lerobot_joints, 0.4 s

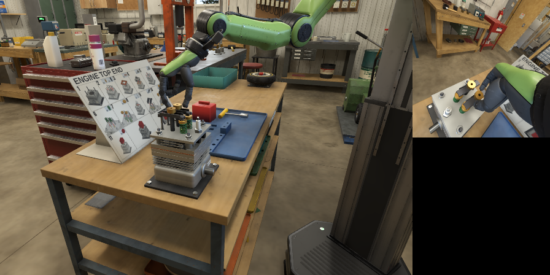R joints 35 8 64 -63 23, 682 -245 1036, 5 12 -99, 92 -40 0, 17, tips 15 25 124, 15 69 125, 6 44 74, -10 41 66. Torso joints 923. Base. Camera 969 365 1240, -48 -77 -42, -85 53 -1
{"j1.pos": 35.1, "j2.pos": 8.2, "j3.pos": 64.4, "j4.pos": -63.0, "j5.pos": 23.3, "grip.pos": 17, "thumb_x.pos": 14.8, "thumb_y.pos": 24.8, "thumb_z.pos": 124.1, "index_x.pos": 15.0, "index_y.pos": 69.3, "index_z.pos": 125.3, "middle_x.pos": 6.3, "middle_y.pos": 43.7, "middle_z.pos": 74.3, "ring_x.pos": -10.4, "ring_y.pos": 40.6, "ring_z.pos": 65.9, "t1.pos": 923.4, "forward.pos": 0.0, "left.pos": 0.0, "turn_left.pos": 0.0}

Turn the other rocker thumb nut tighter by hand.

{"j1.pos": 36.6, "j2.pos": 7.4, "j3.pos": 62.8, "j4.pos": -63.1, "j5.pos": 7.4, "grip.pos": 17, "thumb_x.pos": 14.6, "thumb_y.pos": 24.6, "thumb_z.pos": 124.8, "index_x.pos": 14.8, "index_y.pos": 69.0, "index_z.pos": 125.2, "middle_x.pos": 6.2, "middle_y.pos": 43.9, "middle_z.pos": 74.5, "ring_x.pos": -10.4, "ring_y.pos": 40.6, "ring_z.pos": 65.7, "t1.pos": 923.4, "forward.pos": 0.0, "left.pos": 0.0, "turn_left.pos": 0.0}
